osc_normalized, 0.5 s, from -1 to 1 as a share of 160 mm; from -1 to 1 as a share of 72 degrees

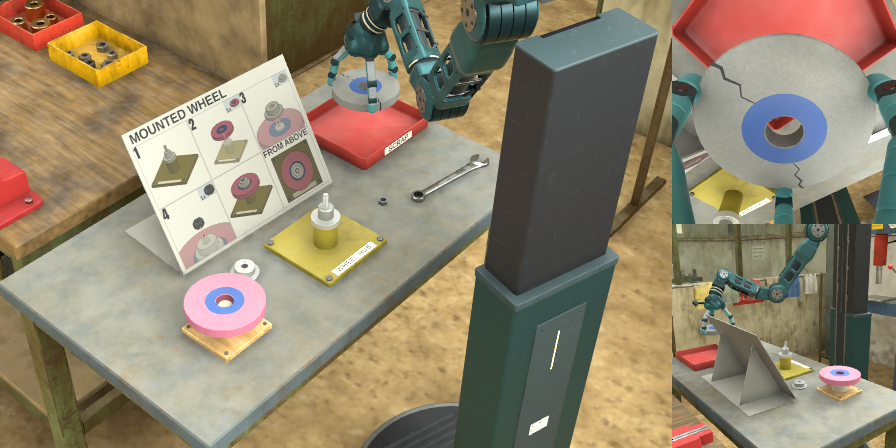R 560 -75 163, -1 0 -100, -80 -60 1, 141, tips 0 -79 153, 69 40 153, -68 39 153. Base. Camera -1026 1017 1392, 64 -41 -65, -53 -85 1

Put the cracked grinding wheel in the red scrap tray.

[0.307, -0.150, -0.481, -0.002, 0.001, -0.115, -0.71, 0.000, 0.000, 0.000, 0.012, -0.001, 0.002, 0.000, -0.006, 0.000, 0.000, 0.000, 0.000]
